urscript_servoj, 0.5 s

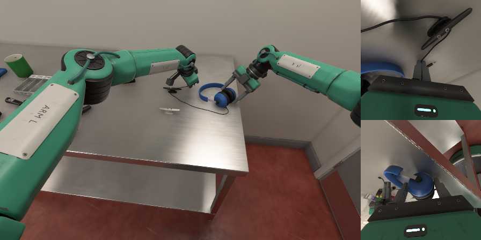R joints 83 33 -95 55 -54 72 -119, 748 -209 889, -7 58 -81, -74 -57 -34, 69. L joints 91 -2 -117 42 -81 49 -12, 839 -35 872, 40 -15 -90, 80 54 27, 1. Torso joints 611. Camera 136 0 1400, 67 1 -75, 1 -100 0
servoj([1.4536, 0.5737, -1.6573, 0.9676, -0.9405, 1.2639, -2.0825]) # right
rq_move(95) # right
servoj([1.5802, -0.0382, -2.0355, 0.7352, -1.4134, 0.8565, -0.2136]) # left
rq_move(253) # left
set_torso([0.611])

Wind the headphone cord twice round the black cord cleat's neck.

servoj([1.4539, 0.5728, -1.6581, 0.9666, -0.9412, 1.2649, -2.0816]) # right
rq_move(117) # right
servoj([1.6100, -0.0039, -1.9555, 0.8397, -1.3103, 1.2167, -1.0627]) # left
rq_move(255) # left
